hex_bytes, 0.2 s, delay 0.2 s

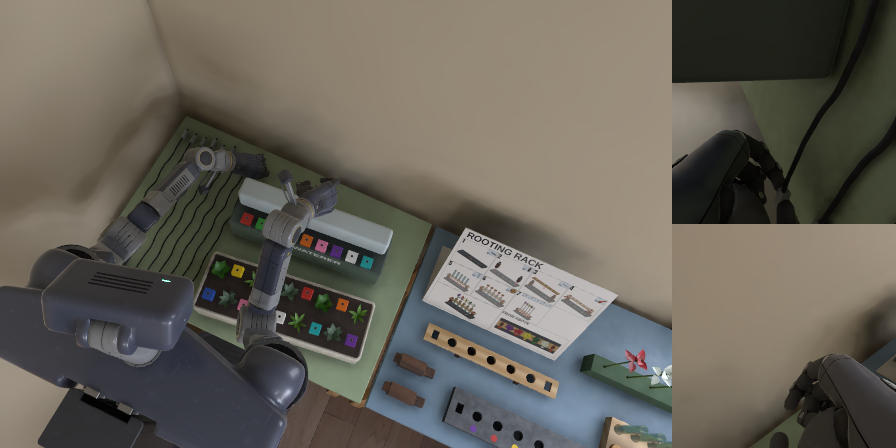R 43 1164 558, -17 71 68, 97 0 25, 12, tips 18 28 107, 18 66 107, 6 43 74, -10 40 66, -22 39 59. L -125 1450 751, 25 70 66, -90 -8 42, 1, tips 17 -35 106, 19 -58 108, 7 -44 63, -10 -42 56, -22 -41 51. Base. Camera 1477, 8 93 36, 100 -8 0

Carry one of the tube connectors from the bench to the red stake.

800800800800800800DFB8008008008008008008008008008008008008008008007B280D72B846845679FF68008008008017F4804800800800800800800800800800800800800
